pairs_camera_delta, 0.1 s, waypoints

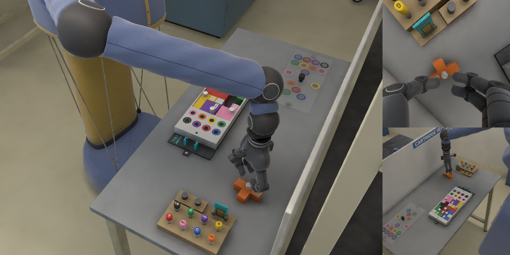R 175 151 1205, -2 64 77, -36 -72 59, 22, tips 0 -23 159, 15 21 160, -15 21 160. Base. Camera 1916, 1 -68 -74

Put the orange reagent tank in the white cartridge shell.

position x=+1 y=+7 z=+4 rotation rx=-0.5 ry=+0.4 rz=+0.4 thumb thumb_x=+0 thumb_y=+0 thumb_z=+0 index index_x=+0 index_y=+0 index_z=+0 middle middle_x=+0 middle_y=+0 middle_z=+0 | base forward=+0 left=+1 turn_left=+0.0
